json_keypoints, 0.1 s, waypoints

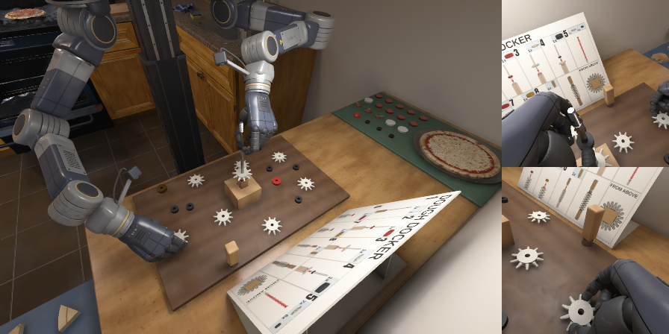R 553 -232 32, -16 38 -91, 92 38 0, 19, tips 15 23 125, 15 69 125, 7 43 74, -10 40 66, -21 39 60. L 519 -11 211, -6 -40 -91, -99 14 0, 8, tips 18 -30 107, 18 -62 108, 6 -44 68, -10 -42 60, -22 -40 54. Base. Camera 878 -225 584, -57 39 -72, 55 84 2
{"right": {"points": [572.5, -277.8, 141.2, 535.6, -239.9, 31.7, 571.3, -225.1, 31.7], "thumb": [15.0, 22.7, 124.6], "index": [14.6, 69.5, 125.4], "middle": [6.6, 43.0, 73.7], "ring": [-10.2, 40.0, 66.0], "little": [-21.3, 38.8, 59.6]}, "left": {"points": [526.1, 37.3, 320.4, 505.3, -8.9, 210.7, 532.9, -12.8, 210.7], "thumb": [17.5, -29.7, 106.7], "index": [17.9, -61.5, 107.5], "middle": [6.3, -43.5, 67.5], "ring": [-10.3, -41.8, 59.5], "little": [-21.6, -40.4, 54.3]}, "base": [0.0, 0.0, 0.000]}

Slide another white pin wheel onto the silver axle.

{"right": {"points": [571.8, -277.2, 151.4, 542.7, -236.8, 41.7, 563.0, -228.1, 41.7], "thumb": [15.0, 28.1, 124.5], "index": [15.4, 63.7, 124.4], "middle": [6.6, 43.8, 73.0], "ring": [-10.2, 40.0, 65.8], "little": [-20.9, 38.8, 59.6]}, "left": {"points": [526.6, 37.6, 265.4, 507.3, -9.4, 156.0, 532.2, -13.0, 156.0], "thumb": [17.4, -30.4, 105.2], "index": [18.8, -57.8, 105.1], "ring": [-10.1, -41.7, 59.6], "little": [-21.0, -39.9, 54.6]}, "base": [-0.1, 0.1, 0.000]}
